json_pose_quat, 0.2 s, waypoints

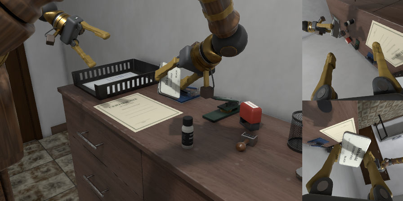R 493 -293 202, 17 79 -59, -74 50 45, 63. L 481 -29 253, 23 -79 -57, -8 57 -82, 100. Camera -115 -683 442, 73 56 -38, 59 -80 -3
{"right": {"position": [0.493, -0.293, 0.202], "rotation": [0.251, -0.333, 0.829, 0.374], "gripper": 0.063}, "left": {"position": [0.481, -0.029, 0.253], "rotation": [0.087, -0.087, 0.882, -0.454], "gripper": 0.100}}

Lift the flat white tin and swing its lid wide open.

{"right": {"position": [0.501, -0.247, 0.212], "rotation": [0.303, -0.411, 0.733, 0.448], "gripper": 0.050}, "left": {"position": [0.493, -0.022, 0.245], "rotation": [0.103, -0.101, 0.827, -0.544]}}
